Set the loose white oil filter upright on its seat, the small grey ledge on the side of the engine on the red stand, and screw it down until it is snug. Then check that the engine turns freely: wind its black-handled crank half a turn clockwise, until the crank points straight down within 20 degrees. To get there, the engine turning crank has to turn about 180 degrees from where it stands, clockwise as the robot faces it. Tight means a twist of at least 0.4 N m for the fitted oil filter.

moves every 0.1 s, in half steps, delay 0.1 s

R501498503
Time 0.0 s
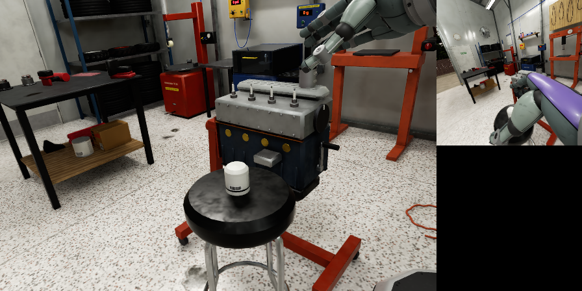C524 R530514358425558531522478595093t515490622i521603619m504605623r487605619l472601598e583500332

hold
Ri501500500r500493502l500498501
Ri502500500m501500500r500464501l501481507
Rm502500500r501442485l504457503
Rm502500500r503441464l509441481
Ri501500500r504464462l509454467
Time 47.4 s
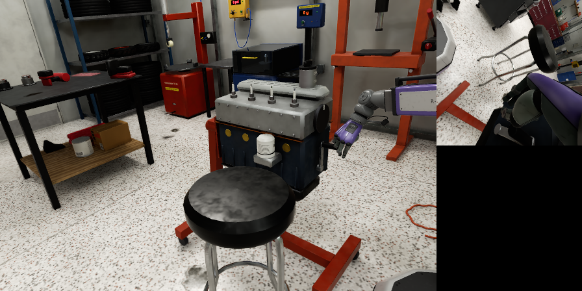C524 R616642522488593534427515433010t515535622i523560622m506560623r491531578l482532571e647584502

R508514529510492507500
R484506528
R469500527
R467498526
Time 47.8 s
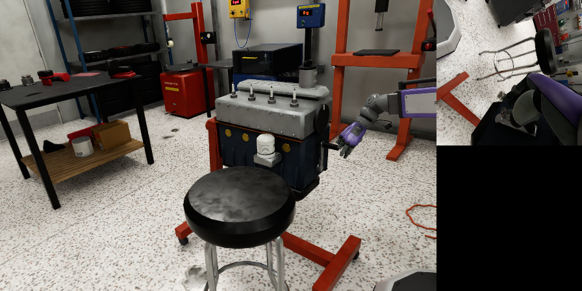C524 R619646528480589540431516430010t515535622i523560622m506560623r491531578l482532570e652588507

R470498525
R473498525
R477500520
R481500515
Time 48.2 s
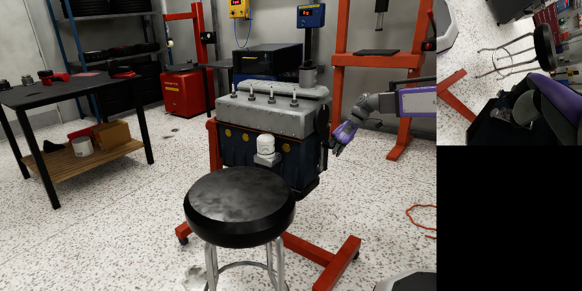C524 R613646534481590540431516430010t515535622i523560622m506560623r491531578l482532570e646588512

R489498508
hold
hold
hold
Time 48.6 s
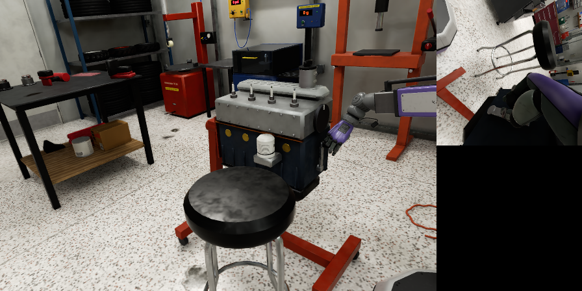C524 R611646536480589540431516430010t515535622i523560622m506560623r491531578l482532570e644588515

hold
hold
R498500499
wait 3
R506502510
R516504521
R526506533
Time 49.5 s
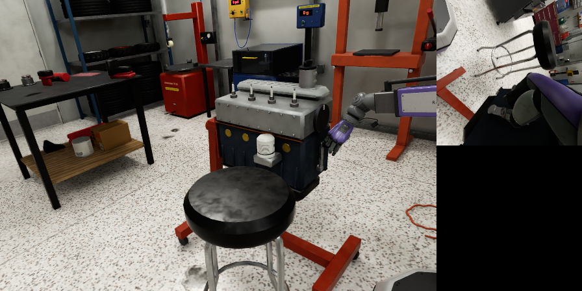C524 R611646537480590540431516430011t515535622i524562623m506560623r491531578l482532570e644589515

R535510539
R545522550i499490499
R551532560i499488498
R551542560i499486498
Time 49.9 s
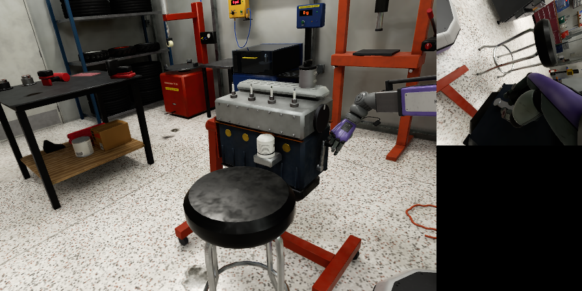C524 R617648543481590540430516430016t515535622i524569624m506561623r491531578l482532570e648590520

R550552557i499485497
R542564551i499485497
R538570545i499488497r499501502
R531578537
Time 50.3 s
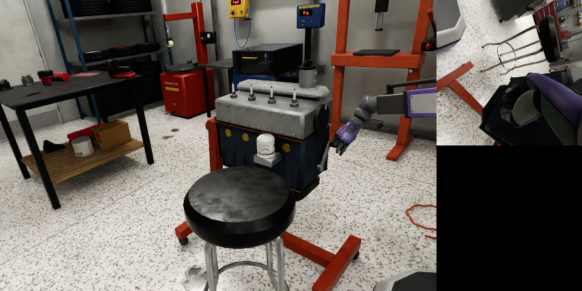C524 R626657553480589540430516430010t515534622i524558622m506560623r492530573l481532570e657599531

R525582530r500502504
R516588521r500502505
R509592513i499499500r499503507
R502594505i500504501
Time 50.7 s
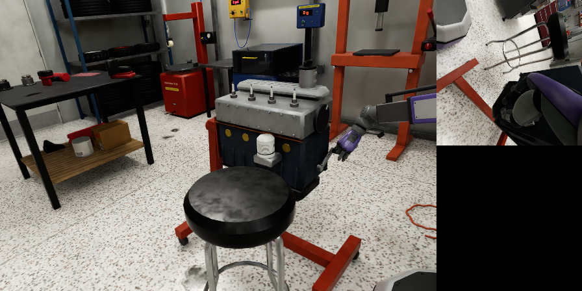C524 R630669557480589540430516430007t515535622i523552620m506560623r492530570l481532570e660607535

R495594497i500507502r500503510
R488592492i501506502r500503512
R485590486r500503513
R477586478t500503499i500502500r500503514
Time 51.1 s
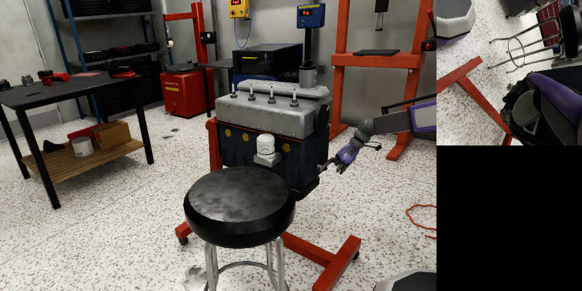C524 R628686556480589541431516430014t515531623i524559622m506560623r491531568l481532571e658624536

R470582470t500505499i500501500r500503515
R465574463t499508498r500504518
R457568455t499510498r500504519
R453556446t498511497r500505521
